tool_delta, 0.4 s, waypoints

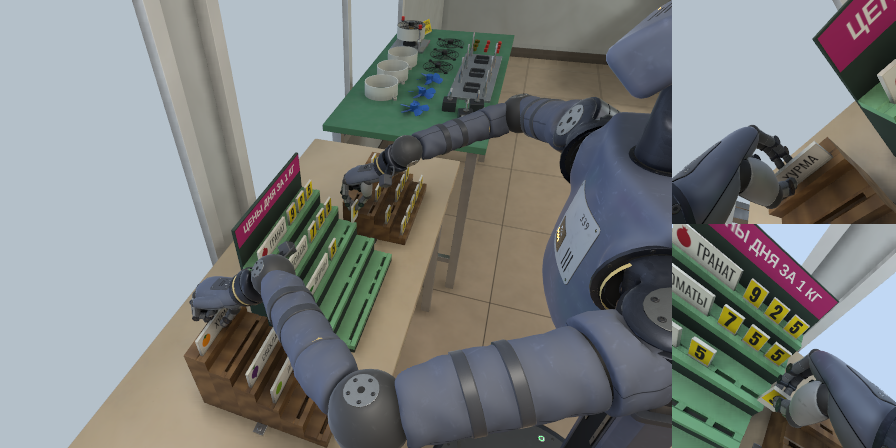R 18 752 968, -12 99 4, -93 -13 36, 1, tips 15 38 124, 24 54 125, 6 53 125, -10 41 62, -21 40 56. L -266 717 575, -26 96 -2, 90 24 -37, 18, tips 15 -30 124, 23 -63 125, 6 -63 125, -10 -40 66, -21 -40 59. Base. Camera 1729, -3 64 76, 100 4 0

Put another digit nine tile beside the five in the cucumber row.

R579510500502499500499t502518493i498492496m499492496r500500497l500501497 L500500500t500500500m500500500r500500500l500500499 B500500500
